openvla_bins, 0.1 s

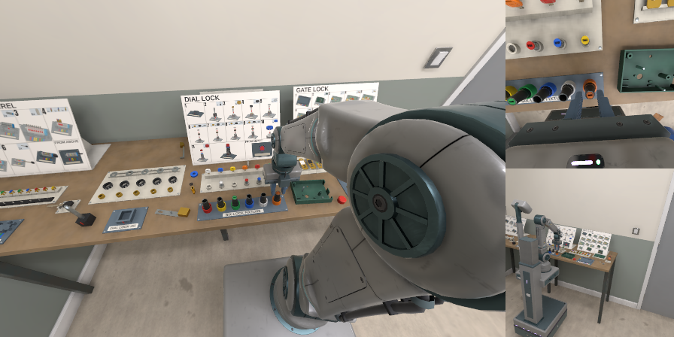R 90 79 600, 0 69 73, 99 -9 9, 27. Base. Head -7 46. Camera 562, 0 -69 -72

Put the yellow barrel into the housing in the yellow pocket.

128 126 127 128 128 128 63 128 128 128 128 128
